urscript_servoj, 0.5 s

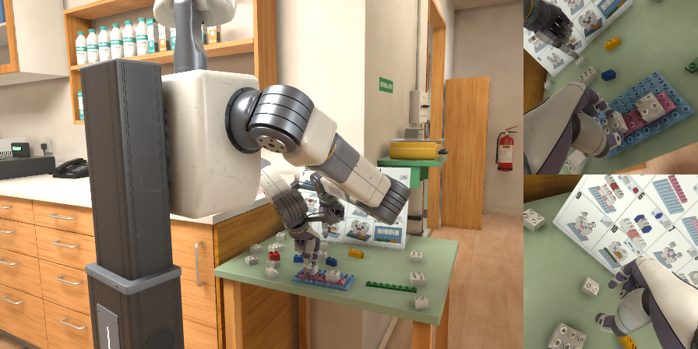R joints 56 14 -71 80 31 -64 44, 620 29 72, 0 0 -100, 93 36 0, 28, tips 15 17 124, 15 77 125, 6 43 74, -10 40 66, -21 39 60. L joints 74 -1 -117 107 38 -96 134, 388 -64 39, 0 0 -100, -97 -26 0, 13, tips 15 -28 124, 15 -68 125, 7 -45 63, -10 -43 56, -22 -42 51. Torso joints 689. Base. Camera -473 -663 447, 74 66 -14, 67 -74 -3
servoj([0.9744, 0.2448, -1.2460, 1.3897, 0.5424, -1.1121, 0.7640]) # right
rq_move(180) # right
set_thumb([0.015, 0.017, 0.124]) # right
set_index([0.015, 0.077, 0.125]) # right
set_middle([0.006, 0.043, 0.074]) # right
set_ring([-0.010, 0.040, 0.066]) # right
set_little([-0.021, 0.039, 0.060]) # right
servoj([1.2973, -0.0166, -2.0415, 1.8610, 0.6711, -1.6689, 2.3402]) # left
rq_move(220) # left
set_thumb([0.015, -0.028, 0.124]) # left
set_index([0.015, -0.068, 0.125]) # left
set_middle([0.007, -0.045, 0.063]) # left
set_ring([-0.010, -0.043, 0.056]) # left
set_little([-0.022, -0.042, 0.051]) # left
set_torso([0.689])
set_base([0.000, 0.000, 0.0000])

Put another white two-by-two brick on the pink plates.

servoj([1.2897, -0.0186, -2.0646, 1.8614, 0.6357, -1.6536, 2.3380]) # left
rq_move(255) # left
set_thumb([0.021, -0.070, 0.103]) # left
set_index([0.024, -0.025, 0.102]) # left
set_ring([-0.010, -0.044, 0.056]) # left
set_little([-0.021, -0.041, 0.052]) # left
set_base([0.000, 0.000, 0.0001])
